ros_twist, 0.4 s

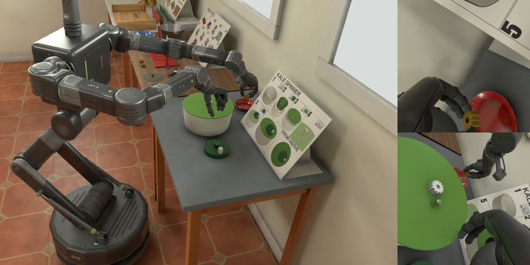R 570 94 960, 28 -10 -95, 34 94 1, 46, tips 15 16 124, 24 77 126, 6 77 125, -10 40 65, -22 39 60. L 661 434 879, -13 25 -96, -95 -30 5, 23, tips 16 -27 125, 23 -66 126, 6 -64 126, -10 -42 57, -22 -42 52. Base. Camera 771 -1119 1709, -18 80 -58, 97 25 5

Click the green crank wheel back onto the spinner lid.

right_twist: {linear: {x: 0.056, y: -0.106, z: -0.136}, angular: {x: -0.03, y: -0.08, z: 0.14}}
right_gripper: {position: 0.047}
right_thumb: {thumb_x: 0.000, thumb_y: 0.000, thumb_z: 0.000}
right_index: {index_x: 0.000, index_y: 0.000, index_z: 0.000}
right_middle: {middle_x: 0.000, middle_y: 0.000, middle_z: 0.000}
right_ring: {ring_x: 0.000, ring_y: 0.000, ring_z: 0.000}
right_little: {little_x: 0.000, little_y: 0.000, little_z: 0.000}
left_twist: {linear: {x: 0.000, y: 0.001, z: 0.000}, angular: {x: 0.00, y: 0.00, z: 0.00}}
left_gripper: {position: 0.007}
left_thumb: {thumb_x: 0.000, thumb_y: 0.000, thumb_z: 0.000}
left_index: {index_x: 0.000, index_y: 0.000, index_z: 0.000}
left_middle: {middle_x: 0.000, middle_y: 0.000, middle_z: 0.000}
left_ring: {ring_x: 0.000, ring_y: 0.000, ring_z: 0.000}
left_little: {little_x: 0.000, little_y: 0.000, little_z: 0.000}
cmd_vel: {linear: {x: 0.000, y: 0.000}, angular: {z: 0.000}}
